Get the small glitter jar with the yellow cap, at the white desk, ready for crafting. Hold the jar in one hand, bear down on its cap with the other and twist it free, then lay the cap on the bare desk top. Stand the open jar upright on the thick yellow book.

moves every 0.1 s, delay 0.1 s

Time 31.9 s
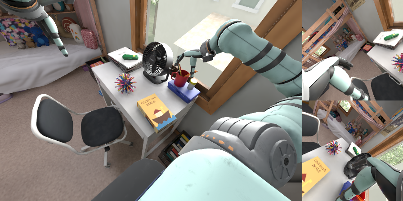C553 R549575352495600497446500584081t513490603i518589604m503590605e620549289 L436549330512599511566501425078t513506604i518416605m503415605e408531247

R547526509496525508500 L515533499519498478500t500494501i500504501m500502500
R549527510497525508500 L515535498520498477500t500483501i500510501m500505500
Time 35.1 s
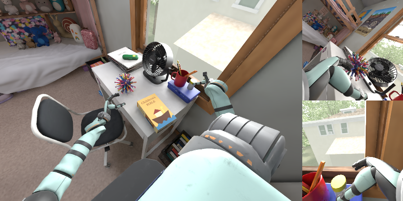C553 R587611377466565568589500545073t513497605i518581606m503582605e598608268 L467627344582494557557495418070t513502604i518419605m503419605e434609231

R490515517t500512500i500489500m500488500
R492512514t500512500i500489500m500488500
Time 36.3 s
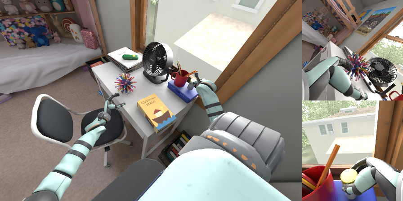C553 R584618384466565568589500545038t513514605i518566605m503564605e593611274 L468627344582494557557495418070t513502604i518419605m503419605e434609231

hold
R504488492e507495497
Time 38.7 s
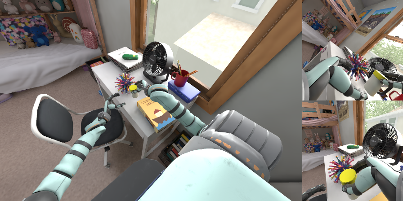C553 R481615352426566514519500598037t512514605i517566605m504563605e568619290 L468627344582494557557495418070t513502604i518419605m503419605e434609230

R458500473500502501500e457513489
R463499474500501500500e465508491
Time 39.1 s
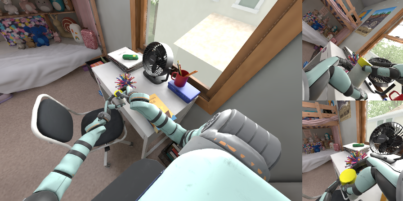C553 R465616342426566516521500598037t512514605i517566605m504563605e552624285 L468627344582494557557495418070t513502604i518419605m503419605e435609231

R483498487e484502496
R491499493
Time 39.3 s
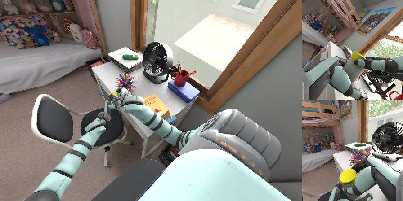C553 R461616339426566516521500598037t512514605i517566605m504563605e548624284 L468627344582494557557495418070t513502604i518419605m503419605e435609231

hold
hold
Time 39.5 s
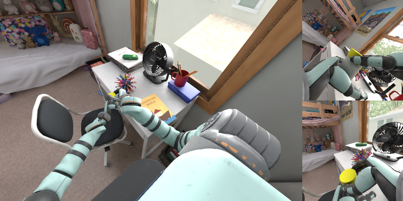C553 R460616338426566516521500598037t512514605i517566605m504563605e548624284 L468627344582494557557495418070t513502604i518419605m503419605e435609231

hold
R500498498
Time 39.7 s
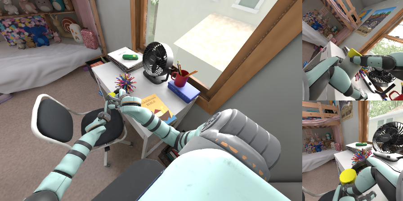C553 R460616338426565516521500598037t512514605i517566605m504563605e548624284 L468627344582494557557495418070t513502604i518419605m503419605e435609231

Lt501493500i500506500m500506500
Lt503480500i500517501m500514500
Lt502476501i502512501m499510502
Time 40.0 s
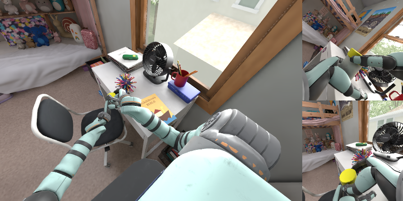C553 R460616338426565516521500598037t512514605i517566605m504563605e548624284 L468627344582494557557495418064t513498605i518423606m503422605e435609231

Lt502479500i502517499m500516497
Lt502482499i501516497m500516496
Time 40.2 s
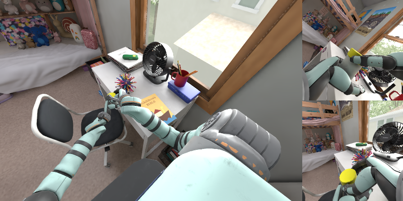C553 R460616338426565516521500598037t512514605i517566605m504563605e548624284 L468627344582494557557495418039t515483605i519433606m503430606e435609231

Lt502484499i499516497m501515496
Lt502480496i498515495m501514494
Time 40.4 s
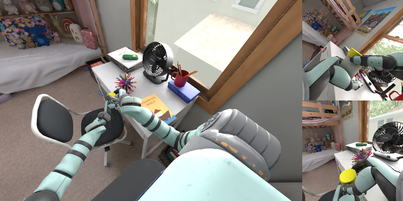C553 R460616338426565516521500598037t512514605i517566605m504563605e548624284 L468627344582494557557495418018t516473605i519444604m503442603e435609231

Lt501478493i498515494m501514493
Lt501476491i499514494m500513492
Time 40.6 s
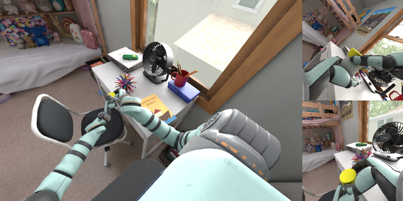C553 R460616338426565516521500598037t512514605i517566605m504563605e548624284 L468627344582494557557495418007t516469605i518448603m504450600e435609231

Lt501476490i499514493m500512491
Lt501476489i499514493m500511492
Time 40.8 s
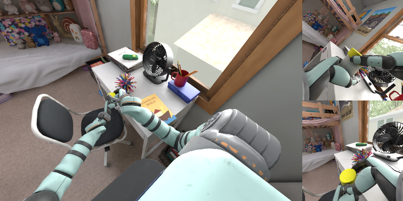C553 R460616338426565516521500598037t512514605i517566605m504563605e548624284 L468627344582494557557495418000t515465603i518451601m504458595e435609231

Li499513493m501510492
Lt501479490m500509492
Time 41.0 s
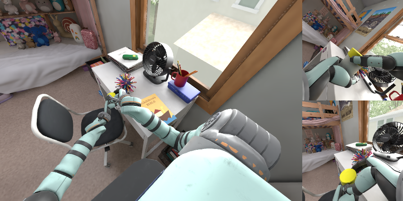C553 R460616338426565516521500598037t512514605i517566605m504563605e548624284 L468627344582494557557495418000t514464603i518453599m504463591e435609231

Rt503523494i500483496m499494498
R500498499500500499500t501508499i500494500m500498500 Lt497499501m500507496
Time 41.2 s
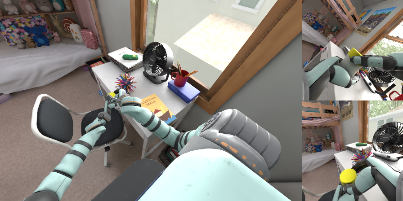C553 R460616338426565516521500598037t512514605i517565605m504563605e548624284 L468627344582494557557495418000t514465603i520456597m504466588e435609231

Rt500499500i500501500m500501500 Lt498497501m501508495
R500498499500500499500i500502500m501502500 Lt499494501m501508496
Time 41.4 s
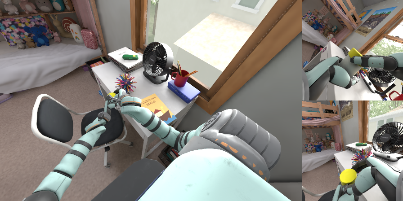C553 R460616338426566516521500598039t512513605i517566605m503563605e548624284 L468627344582494557557495418000t513469605i519458596m504468587e435609231

R499499500499500498500t500499500i500502500m500502500 L501498499500500500500t500488499i498508496m502508495
R499498500498500493500t500499500i500502500m500503500e489497509 Lt501481496i497508495m502508493
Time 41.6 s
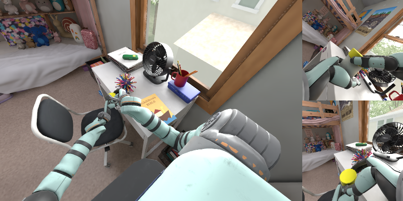C553 R460616338427567516521500598042t512512605i517567605m504564605e547624284 L468627344582494557557495418000t512477607i519459596m505469588e435609231

R498496500497500486500t501494500i500505500m500506500e481494517 Lt504470491i498509495m501508491
R496495500495500478500t501490500i500512500m500513500e468490523
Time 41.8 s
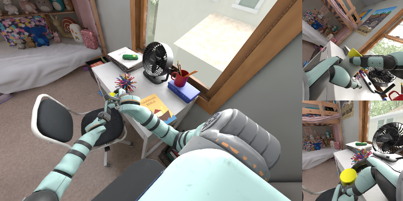C553 R460616338430570515521501598043t512512605i517569605m503565605e545624285 L468627344582494557557495418003t511479607i518459596m505469588e435609231

R496495499493500471500t501492500i500509500m500511500e456486524
R496495500493499468500i500503500m500505500e449484517
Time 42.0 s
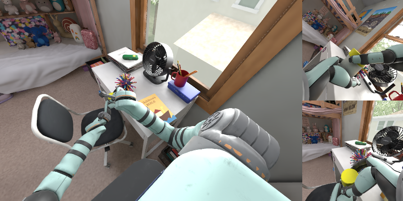C553 R460616339446584511521501598057t512505605i517576606m504573605e534621293 L468627344582494557557495418000t514470605i519459595m505469587e435609231

R495494500493499468500i500498500e443484502
R495494500493499470500e445484491 L500498498
